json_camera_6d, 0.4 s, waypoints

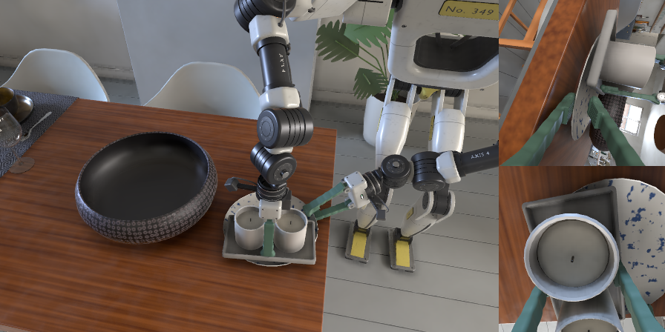R 49 171 957, 0 73 69, 10 -68 72, 86. L 164 127 1034, -89 45 4, -34 -61 -71, 20. Camera 827, -1 -73 -68
{"right": {"position": [0.049, 0.171, 0.957], "rotation": [-0.995, -0.066, 0.075, 0.100, -0.682, 0.725], "gripper": 0.086}, "left": {"position": [0.164, 0.127, 1.034], "rotation": [0.298, 0.649, -0.700, -0.337, -0.614, -0.713], "gripper": 0.020}}

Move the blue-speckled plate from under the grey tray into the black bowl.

{"right": {"position": [0.049, 0.171, 0.959], "rotation": [-0.995, -0.066, 0.074, 0.100, -0.681, 0.725], "gripper": 0.097}, "left": {"position": [0.164, 0.128, 1.034], "rotation": [0.298, 0.649, -0.700, -0.338, -0.614, -0.713], "gripper": 0.000}}
